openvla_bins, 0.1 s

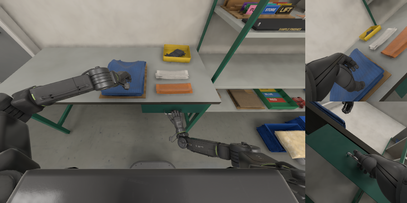R 142 103 754, -21 -39 90, -12 -90 -42, 0, tips 54 80 67, 19 68 88, 4 70 93, -11 66 89, -27 60 78. L -133 -93 556, 12 41 90, -14 91 -39, 38, tips 13 -14 104, 18 -64 105, 3 -65 105, -11 -65 102, -23 -67 92. Base. Head 0 54. Camera 683, 0 -58 -82

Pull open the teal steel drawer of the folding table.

128 130 126 128 128 128 2 128 128 128 128 128 128 128 128 128 128 128 128 127 128 127 128 128 128 128 128 128 121 128 128 128 128 128 128 128 128 128 128 128 128 128 128 128 128 128 128 128 128
